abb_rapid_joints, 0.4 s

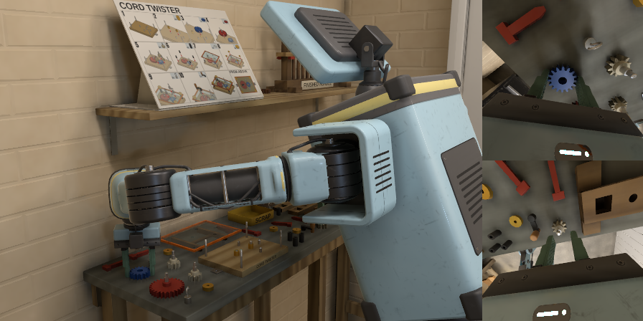R joints 110 68 -97 130 -98 83 -118, 373 -298 69, 0 -1 -100, 0 -100 1, 31. L joints 105 45 -96 81 86 -77 -7, 563 304 14, -1 0 -100, -70 -71 1, 51. Torso joints 438. Base. Camera -363 1039 540, 61 -76 -21, -78 -63 -1
T_ROB_R: MoveAbsJ [109.9,68.5,-97.5,129.7,-97.7,83.1,-118.2], vmax, fine, tool0;
T_ROB_R: g_MoveTo 30.7;
T_ROB_L: MoveAbsJ [105.0,44.5,-96.4,81.5,86.4,-77.4,-6.8], vmax, fine, tool0;
T_ROB_L: g_MoveTo 51.1;
Set_torso [437.6];
Set_base [0.0,0.0,0.0];

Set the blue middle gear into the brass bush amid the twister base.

T_ROB_R: MoveAbsJ [111.1,68.3,-99.2,129.6,-97.6,82.4,-118.2], vmax, fine, tool0;
T_ROB_L: MoveAbsJ [111.6,45.2,-95.8,88.5,89.6,-83.3,-1.1], vmax, fine, tool0;
T_ROB_L: g_MoveTo 41.2;
Set_torso [438.7];
Set_base [0.0,-0.2,0.0];
